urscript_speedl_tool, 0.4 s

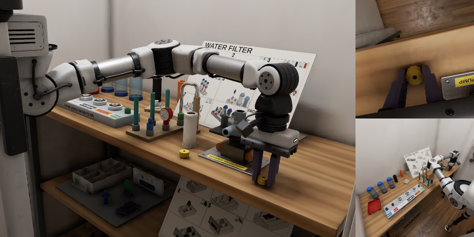R 208 346 671, 0 100 0, -76 0 65, 25. Base. Camera 365, 1 31 95, 100 -5 0

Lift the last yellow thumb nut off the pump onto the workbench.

speedl(in_tool([0.001, 0.000, 0.003, 0.00, 0.00, 0.00]), a=5)
rq_move(170)
set_base([0.000, 0.000, 0.000])
